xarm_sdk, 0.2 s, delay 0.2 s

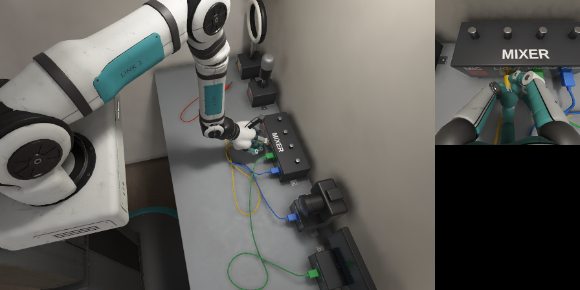R 566 210 47, 72 0 -69, -56 -59 -58, 18, tips 0 17 123, 15 -5 146, 9 9 145, 13 -17 91, -10 -5 143. Base. Camera 291 -268 936, 11 49 -87, 97 -23 0
arm.set_servo_cartesian([566.0, 210.0, 47.1, -139.9, -25.3, -63.4])
arm.set_gripper_position(96)
arm.move_thumb(0.0, 16.7, 123.0)
arm.move_index(15.2, -4.7, 146.5)
arm.move_middle(8.7, 9.0, 144.9)
arm.move_ring(13.3, -16.9, 91.1)
arm.move_little(-9.6, -5.3, 143.4)
base.move(0.0, 0.0, 0.0)

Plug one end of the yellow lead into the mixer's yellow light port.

arm.set_servo_cartesian([573.9, 210.7, 48.7, -139.7, -25.3, -63.6])
arm.set_gripper_position(90)
arm.move_thumb(0.0, 18.8, 120.8)
arm.move_index(15.9, -4.7, 146.4)
arm.move_middle(-5.1, -6.9, 131.0)
arm.move_ring(12.8, -16.8, 93.1)
arm.move_little(7.7, 3.4, 129.8)
